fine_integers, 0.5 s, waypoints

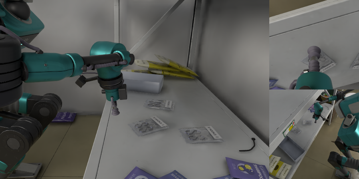R 507 -146 482, 11 13 -99, -1 99 13, 40. Camera 550 -666 759, 2 93 -36, 100 -1 3
50730,-14561,48190,7,30280,1989,4000

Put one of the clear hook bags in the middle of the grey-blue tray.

58075,-16174,47895,13,30228,2163,4000
